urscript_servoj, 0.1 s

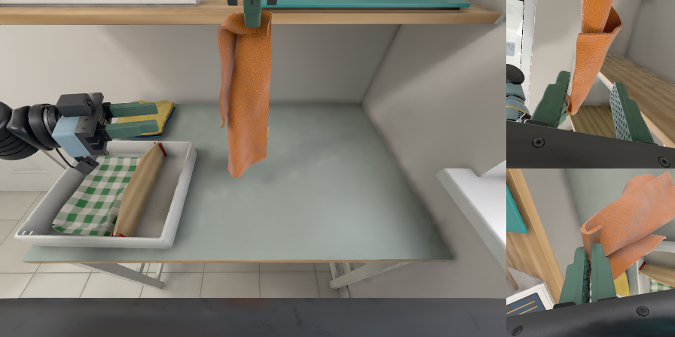R joints 146 11 -76 93 80 -102 -11, 520 1 1205, 61 0 -79, -79 -1 -61, 4. L joints 90 75 -63 119 157 -31 -75, 486 187 1060, 31 -95 -11, 95 31 1, 43. Torso joints 383. Base. Head 0 52. Camera 198 0 1278, 61 0 -79, 0 -100 0
servoj([2.5453, 0.1968, -1.3307, 1.6153, 1.3996, -1.7843, -0.2001]) # right
rq_move(245) # right
servoj([1.5728, 1.3087, -1.0996, 2.0726, 2.7384, -0.5465, -1.3067]) # left
rq_move(156) # left
set_torso([0.383])
set_base([0.000, 0.000, 0.0000])
set_head([0.0003, 0.9088])

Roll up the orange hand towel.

servoj([2.5457, 0.1971, -1.3311, 1.6170, 1.3977, -1.7836, -0.1989]) # right
rq_move(255) # right
set_base([0.000, 0.000, 0.0001])
